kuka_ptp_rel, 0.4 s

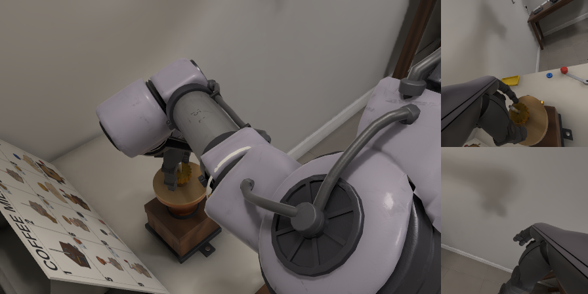R joints -43 117 121 20 -28 99, 487 -386 1170, 0 0 -100, 100 0 0, 96, tips 15 -12 123, 26 105 124, 5 106 125, -16 106 122, -40 102 103. L joints -22 49 103 70 -47 -41, 351 433 936, -2 1 -100, -77 64 2, 30, tips 15 -16 124, 23 -78 126, 5 -44 71, -11 -41 63, -27 -38 58. Torso joints 725. Base. Camera -80 621 1455, 60 -38 -70, -52 -85 2

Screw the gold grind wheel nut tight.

R: PTP_REL {A1 -0.04, A2 0.04, A3 -0.02, A4 -0.08, A5 0.03, A6 0.12}
L: PTP_REL {A1 -4.71, A2 -12.93, A3 5.00, A4 -48.14, A5 1.64, A6 58.47}
L: GRIP(29.8)
L: SET_middle({middle_x 0.0, middle_y 0.0, middle_z 1.2})
L: SET_ring({ring_x 0.1, ring_y 0.3, ring_z 0.9})
